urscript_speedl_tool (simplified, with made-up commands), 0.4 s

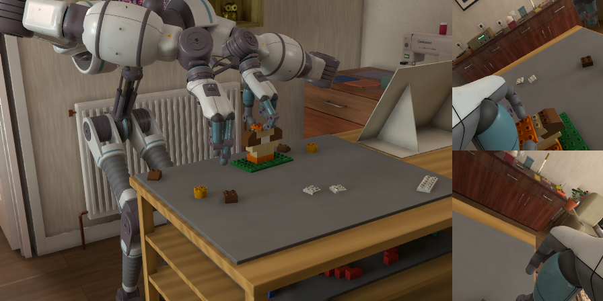R -23 398 1168, 0 100 0, 28 0 -96, 23, tips 21 28 153, 22 88 155, 9 54 93. L 88 433 1487, -1 100 -2, -61 1 80, 25, tips 24 -26 134, 26 -88 135, 9 -56 79. Base. Camera 546, -1 32 95, 100 2 0

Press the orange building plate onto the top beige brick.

right: speedl(in_tool([0.000, 0.000, 0.000, 0.00, 0.00, 0.00]), a=5)
right: rq_move(206)
right: set_thumb([0.000, 0.000, 0.000])
right: set_index([0.000, 0.000, 0.000])
right: set_middle([0.000, 0.000, 0.000])
left: speedl(in_tool([-0.006, -0.012, -0.024, -0.02, -0.01, 0.00]), a=5)
left: rq_move(193)
left: set_thumb([0.000, 0.008, 0.000])
left: set_index([0.000, -0.006, 0.000])
left: set_middle([0.000, 0.000, 0.000])
set_base([0.000, 0.000, 0.000])
